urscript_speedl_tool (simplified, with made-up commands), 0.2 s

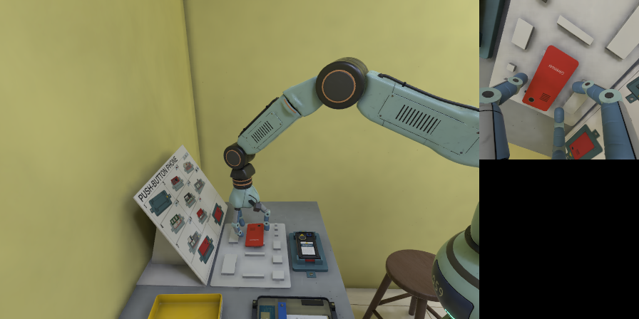R -6 532 824, 4 100 0, -100 3 9, 69, tips 0 -63 147, 28 16 147, -29 17 147. Base. Camera 573, -2 34 94, 100 6 0

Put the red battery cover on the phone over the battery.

speedl(in_tool([0.000, 0.000, 0.000, 0.00, 0.00, 0.00]), a=5)
rq_move(146)
set_thumb([0.000, 0.000, 0.000])
set_index([0.000, 0.000, 0.000])
set_middle([0.000, 0.001, 0.005])
set_base([0.000, 0.000, 0.00])
